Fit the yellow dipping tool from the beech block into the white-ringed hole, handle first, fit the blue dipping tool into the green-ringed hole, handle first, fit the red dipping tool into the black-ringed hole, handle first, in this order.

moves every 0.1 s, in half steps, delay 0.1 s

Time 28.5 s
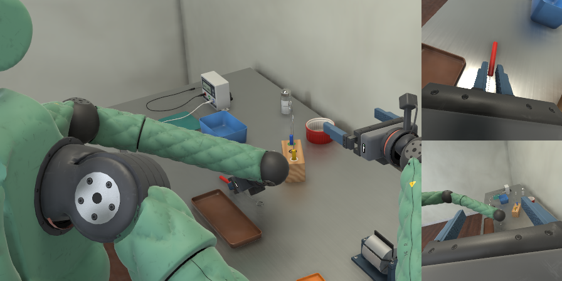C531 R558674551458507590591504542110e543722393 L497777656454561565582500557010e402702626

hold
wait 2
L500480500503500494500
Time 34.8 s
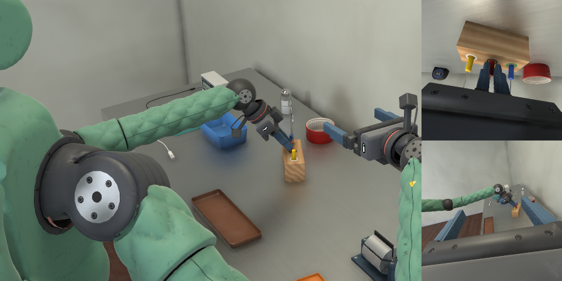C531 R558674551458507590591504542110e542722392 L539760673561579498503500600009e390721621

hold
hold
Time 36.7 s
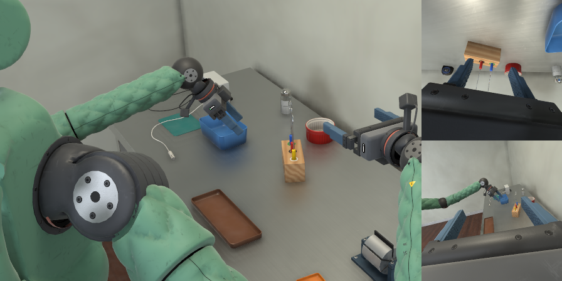C531 R558674551458507590591504542110e542722392 L504744680561579499502500600070e356722631

hold
hold
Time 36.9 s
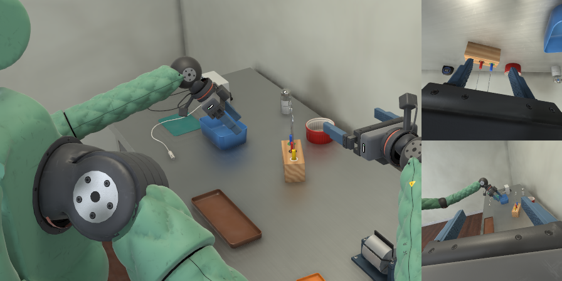C531 R558674551458507590591504542110e542722392 L504743680561579499502500600070e356722631

L496496498
hold
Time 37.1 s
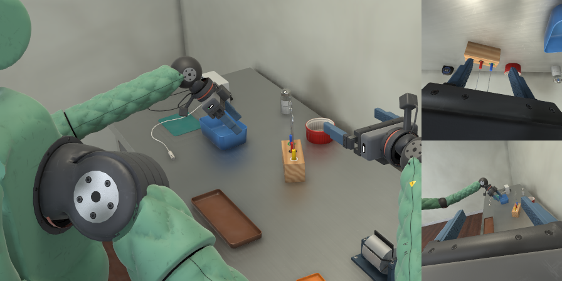C531 R558674551458507590591504542110e542722393 L504743680561579499502500600070e356722631

hold
hold
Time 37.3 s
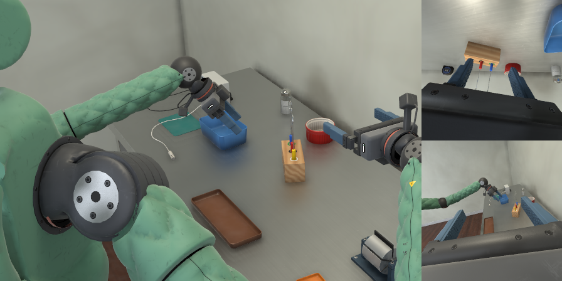C531 R558674551458507590591504542110e542722392 L504743680561579499502500600070e356722631

hold
hold
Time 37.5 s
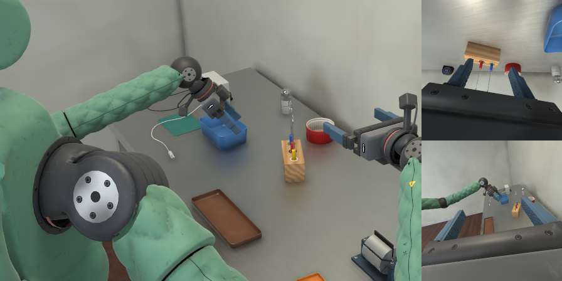C531 R558674551458507590591504542110e542722392 L504743680561579499502500600070e356722631

hold
hold
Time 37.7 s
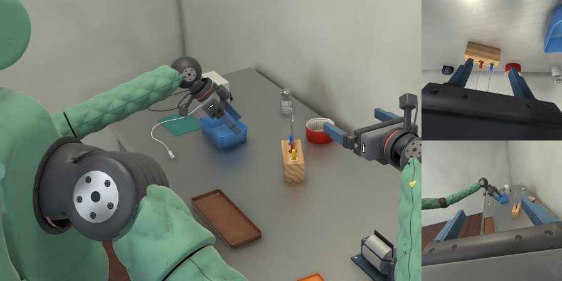C531 R558674551458507590591504542110e542722392 L504743680561579499502500600070e356722631

hold
hold
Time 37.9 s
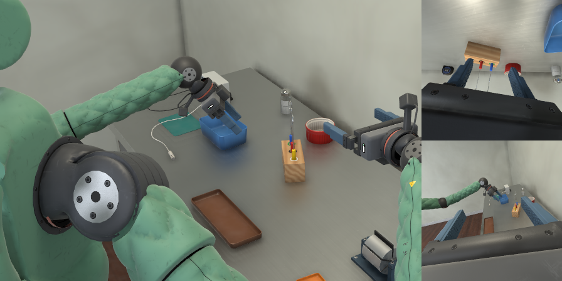C531 R558674551458507590591504542110e542722392 L504743680561579499502500600070e356722631

done
